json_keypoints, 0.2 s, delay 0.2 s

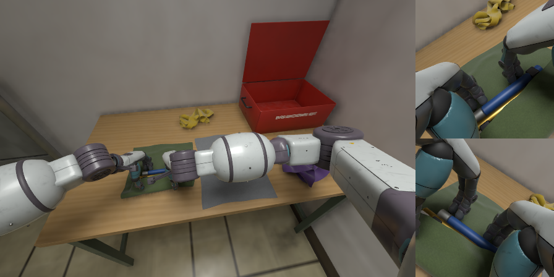R 604 54 826, 3 12 -99, 99 15 5, 91, tips 21 2 153, 30 113 155, 6 113 154. L 617 165 832, -11 -9 -99, -97 23 8, 76, tips 22 -11 154, 30 -107 154, 6 -110 155. Base. Head -12 45. Camera 206 -17 1421, 69 -15 -71, -21 -98 0
{"right": {"points": [600.4, 40.3, 945.0, 549.4, 45.9, 823.1, 659.2, 62.6, 828.7], "thumb": [20.9, 1.7, 153.2], "index": [29.7, 113.4, 155.0], "middle": [6.0, 113.2, 154.5]}, "left": {"points": [630.4, 176.4, 951.1, 570.6, 176.4, 836.4, 664.1, 154.1, 828.2], "thumb": [21.9, -11.4, 153.5], "index": [30.1, -106.7, 154.5], "middle": [5.7, -109.9, 154.6]}, "base": [0.0, 0.0, 0.000], "head": [-0.211, 0.786]}

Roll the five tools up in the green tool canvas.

{"right": {"points": [600.5, 40.4, 944.4, 557.0, 47.0, 822.9, 651.6, 61.5, 827.6], "thumb": [20.3, 4.1, 153.4], "index": [29.8, 110.8, 155.3], "middle": [6.0, 113.5, 154.5]}, "left": {"points": [642.5, 177.3, 952.8, 586.5, 176.2, 838.5, 668.6, 157.3, 829.9], "thumb": [21.5, -15.9, 153.5], "index": [30.1, -99.8, 154.4], "middle": [5.7, -104.9, 154.6]}}
